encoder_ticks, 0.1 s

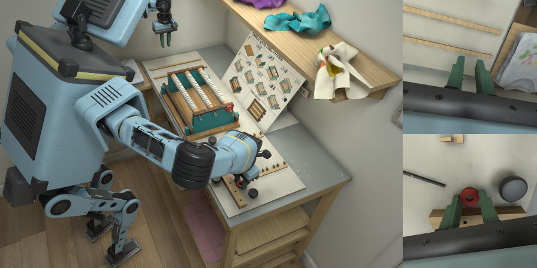R joints 38 103 -35 108 -85 61 22, 357 -555 23, 0 0 -100, -17 -98 0, 30. L joints 128 27 -94 69 -83 93 -68, 625 197 171, 0 1 -100, -94 34 1, 20. Torso joints 368. Base. Camera -256 -940 992, 50 49 -71, 72 -69 3
2486,3217,1645,3275,1081,2745,2293,30,3510,2359,975,2837,1105,3104,1275,20,368,0,0,2048

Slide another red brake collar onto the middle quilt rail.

2502,3242,1653,3287,1113,2759,2281,0,3510,2360,975,2837,1105,3104,1275,20,368,0,0,2048
